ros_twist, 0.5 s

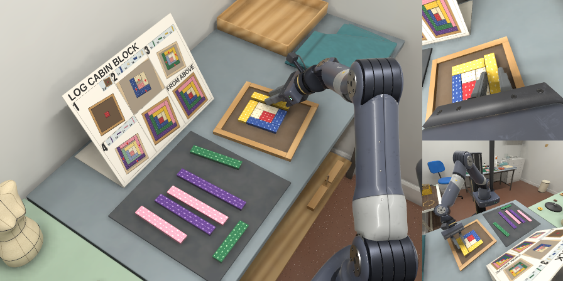R 584 -354 35, 69 17 -70, 24 -97 0, 26. Base. Camera 9 586 1083, 43 -49 -75, -76 -64 -2

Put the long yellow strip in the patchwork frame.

twist: {linear: {x: -0.001, y: 0.008, z: -0.005}, angular: {x: 0.00, y: 0.00, z: 0.00}}
gripper: {position: 0.037}
cmd_vel: {linear: {x: 0.000, y: 0.000}, angular: {z: 0.000}}
